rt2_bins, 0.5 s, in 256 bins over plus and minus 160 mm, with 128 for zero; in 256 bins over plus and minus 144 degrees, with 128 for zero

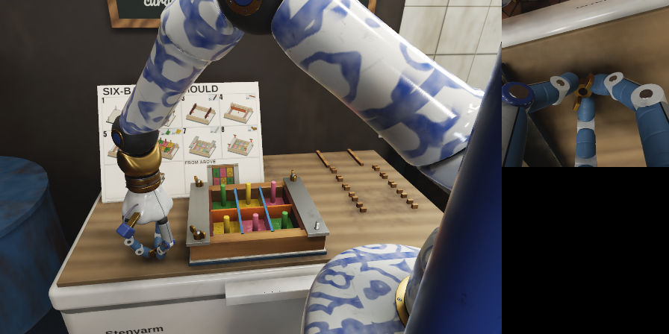R 348 427 882, 0 0 -100, 69 73 0, 13, tips 0 -15 147, 11 7 146, -13 8 146. Base. Camera -184 301 1336, 88 -11 -46, -12 -99 1

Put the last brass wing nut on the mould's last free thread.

0 130 125 156 128 128 131 255 128 128 128 128 128 129 127 127 128 128 128 128
